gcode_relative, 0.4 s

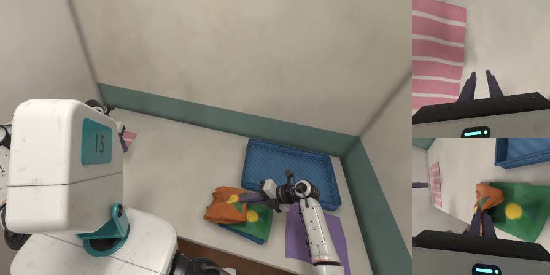R 396 -334 135, 10 66 -75, -11 -74 -66, 6. L 499 279 131, 14 -14 -98, 26 -95 17, 30. Base. Camera -67 -245 887, 71 14 -69, 25 -96 7

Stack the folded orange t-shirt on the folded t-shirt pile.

T1 G91 G1 X-1.1 Y-37.3 Z-14.8 A1.2 B-0.1 C1.0 S7.0
